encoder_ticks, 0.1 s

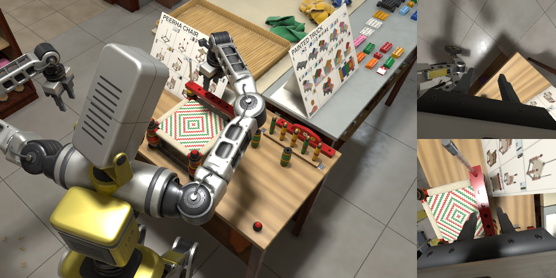R joints 104 15 -99 54 108 -85 -29, 587 -81 959, 7 17 -98, 92 -39 0, 44. L joints 131 83 -118 115 -80 99 -55, 349 379 942, 0 0 -100, 100 5 0, 54. Torso joints 319. Base. Camera -367 -395 1899, 59 20 -78, 32 -95 0
3228,2218,927,2664,3281,1086,1722,44,3536,2987,703,3361,1136,3172,1427,54,319,0,0,2048

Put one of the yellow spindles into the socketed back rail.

3269,2271,921,2666,3309,1053,1675,44,3537,2986,703,3361,1137,3173,1427,54,319,0,0,2048
